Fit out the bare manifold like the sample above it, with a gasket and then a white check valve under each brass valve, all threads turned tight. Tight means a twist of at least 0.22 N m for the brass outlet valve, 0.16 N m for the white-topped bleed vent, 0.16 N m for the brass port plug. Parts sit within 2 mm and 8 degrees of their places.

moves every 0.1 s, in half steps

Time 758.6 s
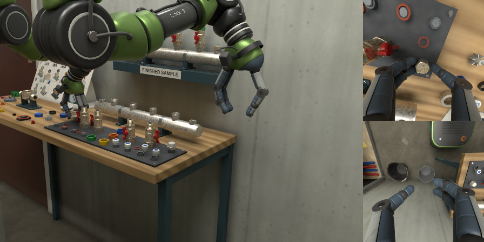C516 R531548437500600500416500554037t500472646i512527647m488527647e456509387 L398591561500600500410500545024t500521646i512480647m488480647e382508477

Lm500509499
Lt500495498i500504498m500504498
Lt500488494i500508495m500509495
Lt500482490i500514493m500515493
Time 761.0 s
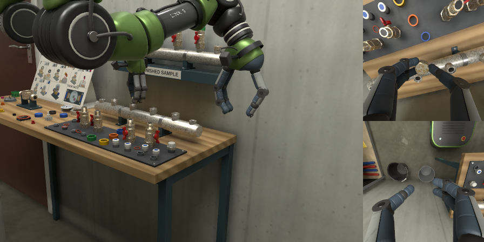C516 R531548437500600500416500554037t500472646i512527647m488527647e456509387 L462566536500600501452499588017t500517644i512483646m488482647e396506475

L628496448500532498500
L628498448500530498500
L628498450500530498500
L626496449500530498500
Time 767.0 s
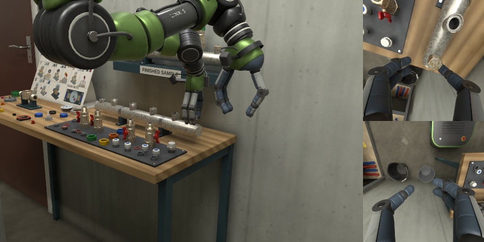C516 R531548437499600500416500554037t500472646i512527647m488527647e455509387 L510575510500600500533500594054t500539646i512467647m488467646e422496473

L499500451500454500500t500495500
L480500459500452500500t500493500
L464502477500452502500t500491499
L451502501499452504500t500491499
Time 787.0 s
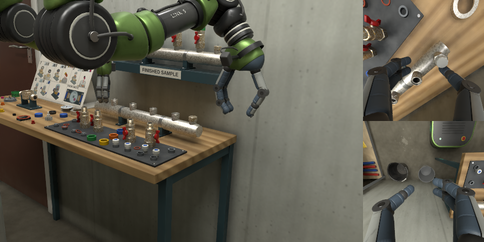C516 R531548437499600500416500554037t500472646i512527647m488527647e455509387 L425575575500600500497500600056t500541646i512467646m488467647e386507481

L478500458t500493499
L457500467t500492499
L443502486t500491499
L441500512t500495499
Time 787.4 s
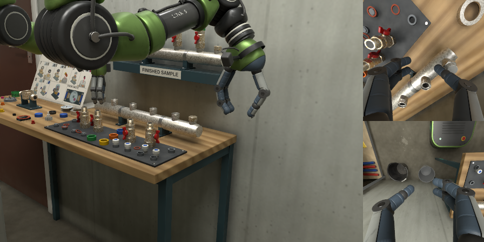C516 R532548436499600500416499554037t500472646i512527647m488527647e455509387 L419575570500600500498500600045t500530645i512467646m488467647e382508475

L461502534t500501500
L482502547
L506502544t500503501
L526500535t500506501
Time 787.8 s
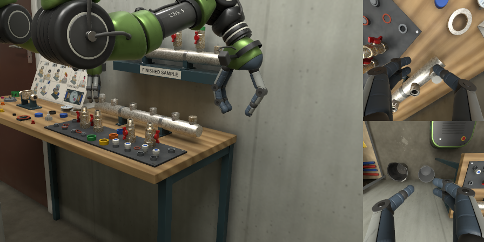C516 R531548437500600500416500554037t500472646i512527647m488527647e456509387 L415575577500600500497500600044t500528644i512467646m488467647e383507480

L539498520t500507501
L550498503t500507501
L544498484
L531498466
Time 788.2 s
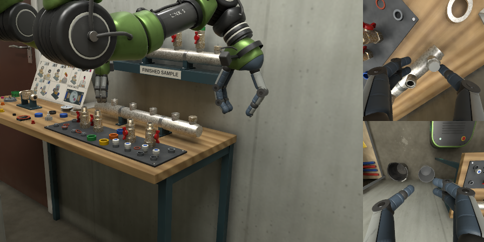C516 R531548437500600500416500554037t500472646i512527647m488527647e456509387 L423575578500600500497500600054t500539646i512467646m488467647e386506484

L513498456t500497500
L497498449t500495500
L478500456t500493500
L457500467t500491499
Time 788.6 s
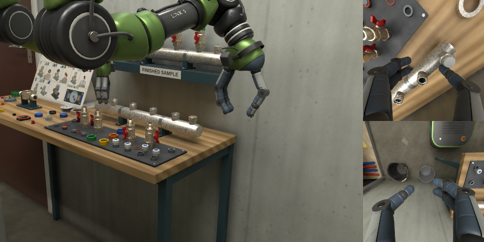C516 R532548436499600500416500554037t500472646i512527647m488527647e455509387 L425575572501600501499499600056t500540646i512467646m488467647e384508478

L443502486t500490499
L436502509t500492499
L459502534
L484502547t500502500
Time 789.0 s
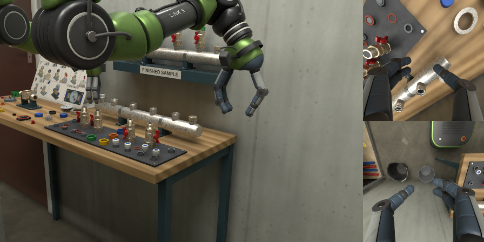C516 R531548436500600500416500554037t500472646i512527647m488527647e455509387 L416575572500600500498500600044t500529645i512467646m488467647e382508476

L510502543t500504500
L528500535t500507501
L534498523500488500500t500509501
L529498512500466498500t500508501
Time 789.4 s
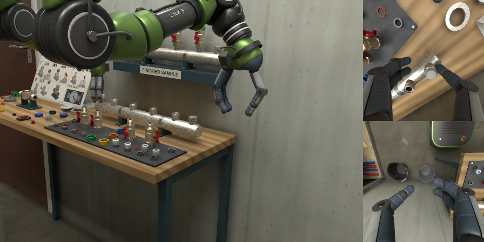C516 R531548437500600500416500554037t500472646i512527647m488527647e456509387 L418576580500600500493500600051t500535645i512467646m488467647e385506483

L513498505500436500500
L503496505502412500500
L500496508502396500500t500499500
L498496511500388500500t500498500
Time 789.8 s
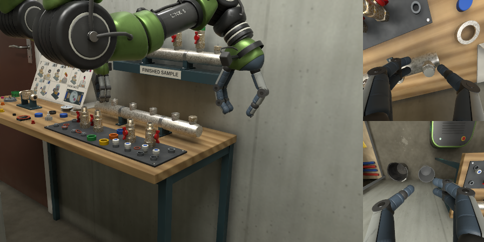C516 R531548436500600500416500554037t500472646i512527647m488527647e456509387 L420576581501600500445501583053t500537646i512467646m488467647e390504489

L497498513500386502500t500497500
L497498513500388502500
L498498511500398502500
L497496507500418502500
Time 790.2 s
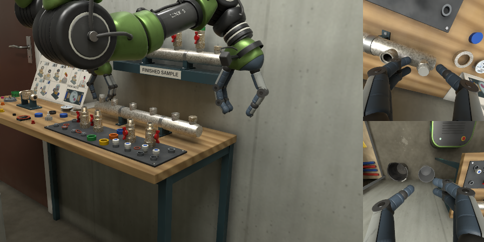C516 R531548437500600500416500554037t500472646i512527647m488527647e455509387 L420576583500600500406500533050t500535646i512467646m488467647e397498502

L497496503500444500500
L496496501500470500500
hold
hold
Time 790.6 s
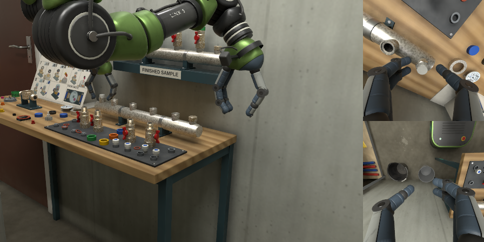C516 R531548437500600500416500554037t500472646i512527647m488527647e455509387 L419575583500600500401500515050t500534646i512467646m488467647e399495507

hold
hold
Lt500496500i500504500m500504500
Lt500488500i500512500m500512500
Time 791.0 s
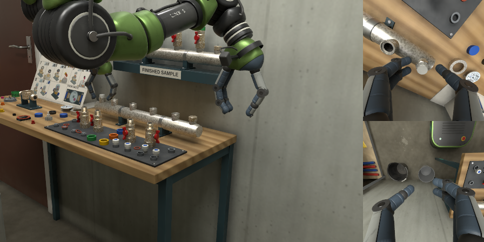C516 R531548437500600500416500554037t500472646i512527647m488527647e455509387 L419575584500600500401500515049t500534646i512468646m488468647e399494507

Lt500488500m500512500
Lt500488500i500512500m500512500
Lt500487500i500512500m500512500
Lt500496500i500502500m500502500
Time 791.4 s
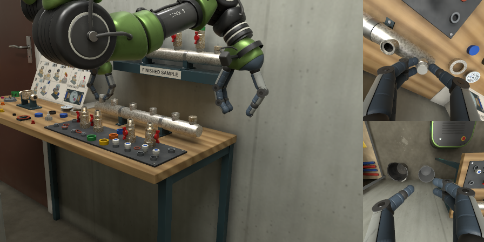C516 R531548437500600500416500554037t500472646i512527647m488527647e455509387 L419575584500600500401500515020t500519646i512482647m488481647e399494507

Lt500493497i500505498m500506498
Lt500484492i500511495m500513494
Lt500475487i500519492m500521491
hold
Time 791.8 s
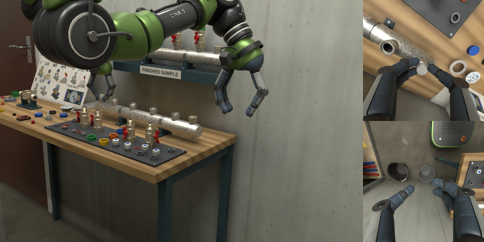C516 R531548437500600500416500554037t500472646i512527647m488527647e455509387 L419576583500600500401500515016t500517644i512484646m488482646e399494507

L500496498500504500500t500476488i500518493m500521491
L502496500500526500500
L502496500500552500500
L502496500500570500500
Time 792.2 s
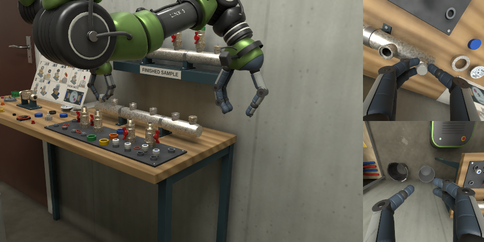C516 R531548437500600500416500554037t500472646i512527647m488527647e455509387 L419576584500600499405500532016t500517644i512484645m488482646e398496505

L502496500502578500500
L502496500502580500500
L502496500502580500500
L502496500502580500500
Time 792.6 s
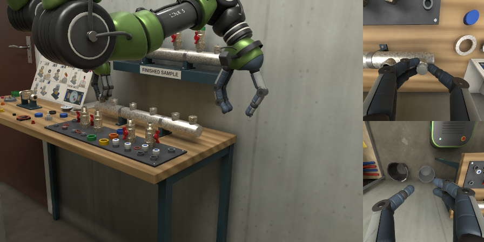C516 R531548437500600500416500554037t500472646i512527647m488527647e455509387 L419576584500600499430501572016t500517644i512484645m488482646e394501497

L502496500502580500500
L502496498502580500500
L502496498502580500500
L502496498502578500500
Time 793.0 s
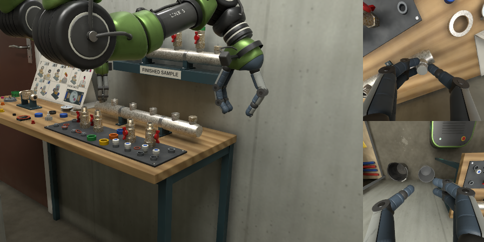C516 R531548437500600500416500554037t500472646i512527647m488527647e455509387 L419576584500600499471501596016t500517644i512484646m488482646e389504491

L503496497502578500500
L503496497502580500500
L503496497502576500500
L502496498502554500500
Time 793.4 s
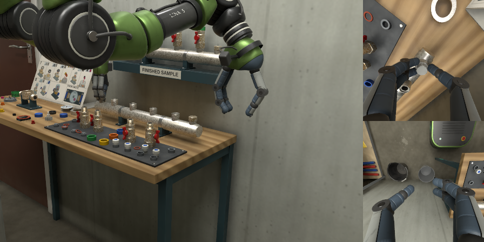C516 R531548437500600500416500554037t500472646i512527647m488527647e455509387 L420576584500600500515500599016t500517644i512484646m488482646e386505487

hold
hold
hold
hold
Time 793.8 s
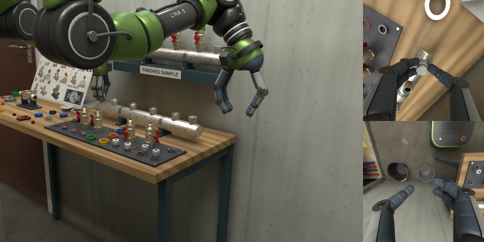C516 R531548437500600500416500554037t500472646i512527647m488527647e455509387 L420576584500600500522500598016t500517644i512484646m488482646e385505487

Lt500482492i500513495m500516494
L501496496t500494498i500505499m500506499
L501498496t500501500i500499500m500499500
Lt500502500i500498500m500498500
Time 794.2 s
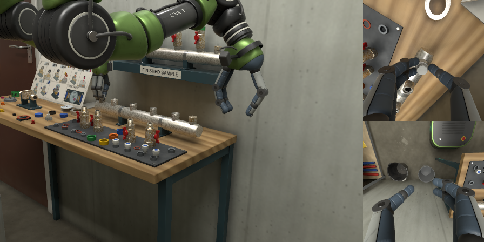C516 R531548437500600500416500554037t500472646i512527647m488527647e455509387 L420576584500600500522500598020t500519645i512483646m488481647e385505487

L501498496500502500500t500502500i500497500m500497500
Lt500503500i500496500m500496500
Lt500505500i500494500m500496500
L500500498t500506500
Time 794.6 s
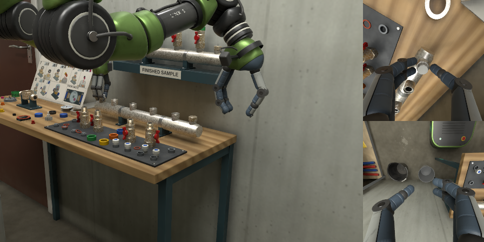C516 R531548437500600500416500554037t500472646i512527647m488527647e455509387 L420576584500600500523500597028t500523645i512478646m488477647e385505487

Lt500504500m500498500
Lt500501500
L498494498
L497472497500496500500
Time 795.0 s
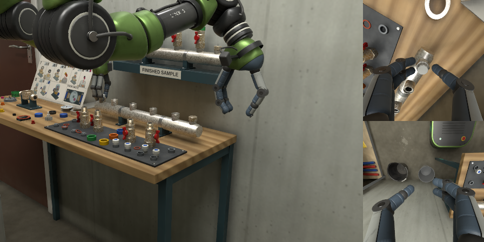C516 R531548437500600500416500554037t500472646i512527647m488527647e455509387 L420575584500600500523500597032t500526645i512476646m488476647e385505487

L494446491500490500500
L479436470500478500500
L461444445500464500500
L443476421500454500500
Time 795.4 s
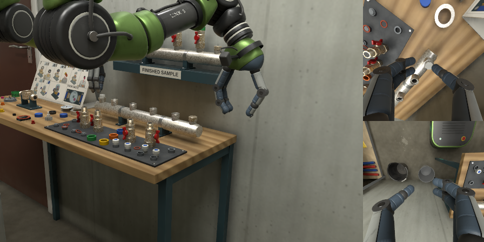C516 R531548437500600500416500554037t500472646i512527647m488527647e455509387 L416566578500600500508500600032t500525645i512476646m488476647e383507482

L432506407500446500500
L423532399498444500500
L423544397498442500500
L423552399500442500500
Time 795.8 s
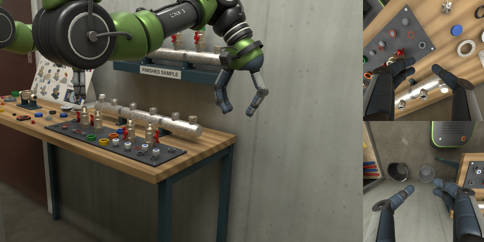C516 R531548436500600500416500554037t500472646i512527647m488527647e456509387 L403571561501600500475500597032t500525645i512476646m488476647e377509466

L429554403500446502500
L447556428500460502500
L467554454
L485538479
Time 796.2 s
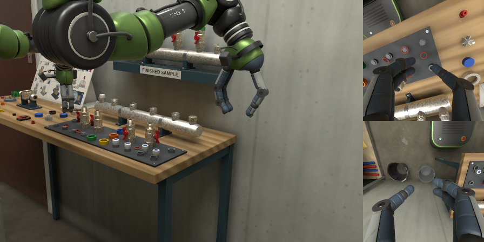C516 R531548436500600500416500554037t500472646i512527647m488527647e456509387 L394580550500600500455500589032t500525645i512476646m488476647e373509455

L494520493500498500500
hold
hold
hold
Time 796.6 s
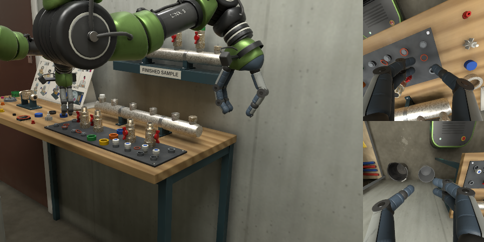C516 R531548437500600500416500554037t500472646i512527647m488527647e456509387 L394582550500600500454500589032t500525645i512476646m488476647e373509454

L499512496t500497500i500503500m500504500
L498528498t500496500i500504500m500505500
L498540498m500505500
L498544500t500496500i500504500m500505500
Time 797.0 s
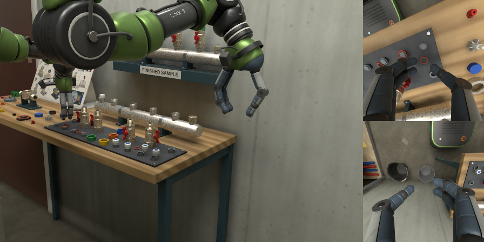C516 R531548437500600500416500554037t500472646i512527647m488527647e456509387 L394587549500600500454500589025t500522645i512479646m488480647e373509455

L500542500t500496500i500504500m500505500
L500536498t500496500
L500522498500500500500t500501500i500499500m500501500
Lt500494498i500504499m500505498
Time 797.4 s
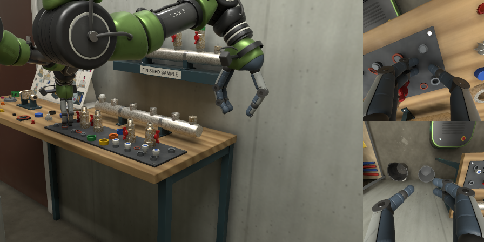C516 R531548437500600500416500554037t500472646i512527647m488527647e456509387 L394593549500600500454500589019t500519645i512482646m488484646e374509457

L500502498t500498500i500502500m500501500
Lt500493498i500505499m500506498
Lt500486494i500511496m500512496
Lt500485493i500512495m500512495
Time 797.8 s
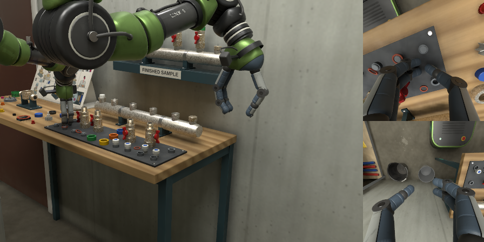C516 R531548437500600500416500554037t500472646i512527647m488527647e456509387 L394593549500600500454500589000t500508641i512490644m488493644e374509457

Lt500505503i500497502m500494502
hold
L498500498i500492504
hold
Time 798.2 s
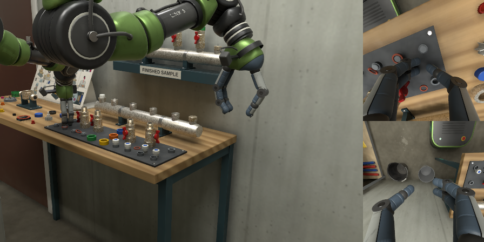C516 R531548436500600500416500554037t500472646i512527647m488527647e456509387 L394593549500600500454500589011t500514645i512486646m488486646e374509457

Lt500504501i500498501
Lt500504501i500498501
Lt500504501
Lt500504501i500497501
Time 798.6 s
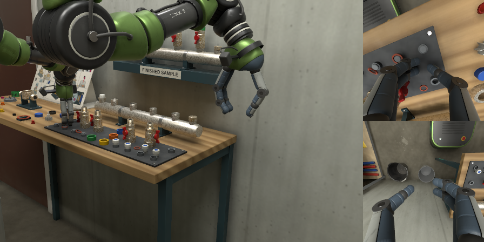C516 R531548436500600500416500554037t500472646i512527647m488527647e456509387 L394593550500600500454500589013t500516645i512486646m488485646e374509457

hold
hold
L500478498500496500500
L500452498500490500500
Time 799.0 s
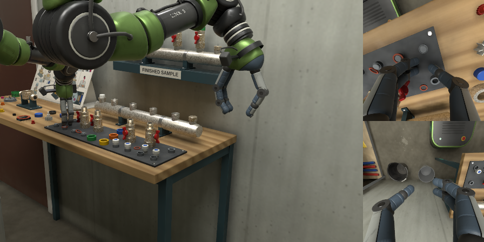C516 R531548437500600500416500554037t500472646i512527647m488527647e456509387 L394591549500600500453500588017t500518646i512484647m488484646e374509457

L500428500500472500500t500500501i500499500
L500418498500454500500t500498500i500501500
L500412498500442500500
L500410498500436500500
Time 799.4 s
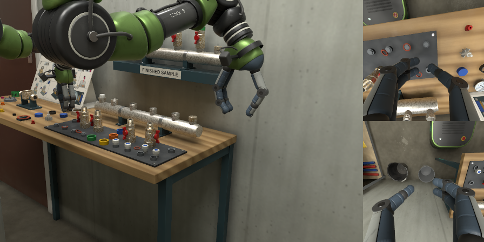C516 R531548437500600500416500554037t500472646i512527647m488527647e456509387 L394577549500600500432500573016t500517646i512484647m488484646e374509457

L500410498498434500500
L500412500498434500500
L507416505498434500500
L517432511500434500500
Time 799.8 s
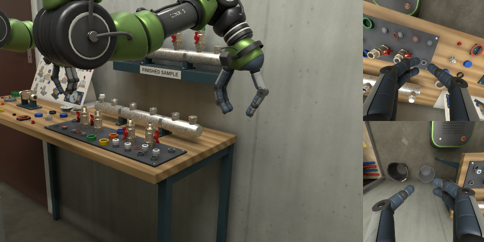C516 R531548437500600500416500554037t500472646i512527647m488527647e456509387 L395562550500600500409500541015t500517646i512484647m488484646e376509462

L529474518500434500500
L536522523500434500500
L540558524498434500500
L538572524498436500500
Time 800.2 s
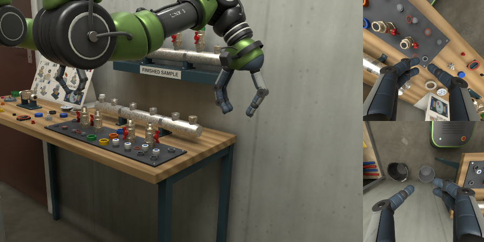C516 R531548437500600500416500554037t500472646i512527647m488527647e456509387 L401566554500600500400500503015t500517646i512484647m488484646e381509473

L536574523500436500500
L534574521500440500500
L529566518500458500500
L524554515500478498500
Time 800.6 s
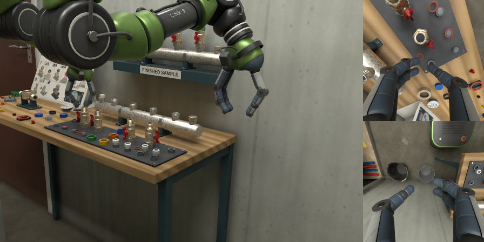C516 R531548437500600500416500554037t500472646i512527647m488527647e456509387 L407579558500600500404499472015t500517646i512484647m488484646e387506485

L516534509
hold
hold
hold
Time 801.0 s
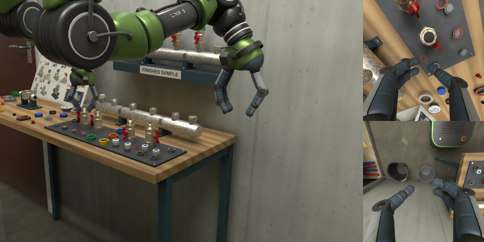C516 R531548437500600500416500554037t500472646i512527647m488527647e455509387 L408582559500600500405500470015t500517646i512484647m488484646e389505489

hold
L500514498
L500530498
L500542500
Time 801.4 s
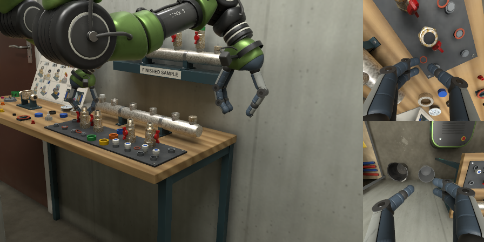C516 R531548437500600500416500554037t500472646i512527647m488527647e455509387 L408585558500600499405500470015t500517646i512484647m488484646e389504489

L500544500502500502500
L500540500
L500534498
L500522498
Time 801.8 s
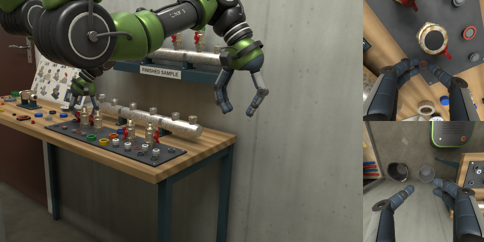C516 R531548437500600500416500554037t500472646i512527647m488527647e455509387 L409592559500600500405500470015t500517646i512484647m488484646e390503492

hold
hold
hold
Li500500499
